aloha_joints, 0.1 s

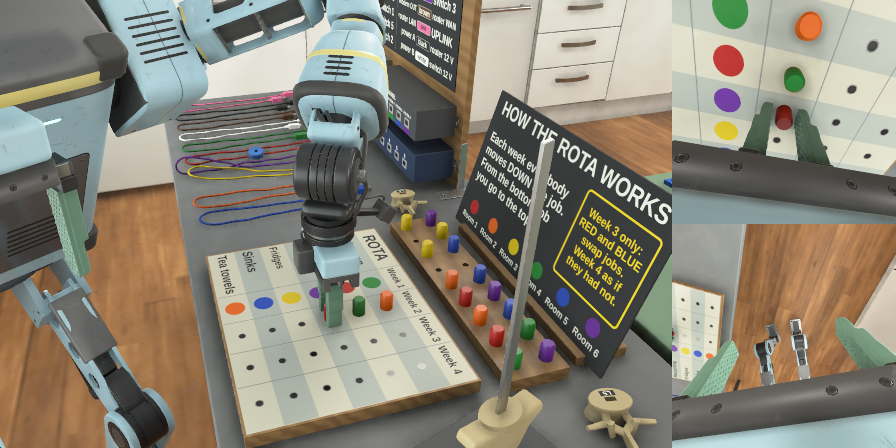R joints 151 27 -94 94 -64 97 -113, 492 -109 1043, 0 0 -100, 0 -100 0, 110. L joints -24 135 34 119 98 -53 120, 446 278 777, 0 0 -100, 87 -50 0, 26. Torso joints 322. Base. Camera 917 -196 1307, -60 62 -51, 72 69 -1
[-0.420, 2.353, 0.591, 2.082, 1.703, -0.922, 2.094, 0.24, 2.643, 0.477, -1.649, 1.642, -1.115, 1.692, -1.966, 1.00, 0.322, 0.000, 0.000, 0.000]

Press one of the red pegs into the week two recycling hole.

[-0.420, 2.353, 0.591, 2.082, 1.703, -0.922, 2.093, 0.29, 2.643, 0.477, -1.649, 1.642, -1.115, 1.691, -1.966, 1.00, 0.322, 0.000, 0.000, 0.000]
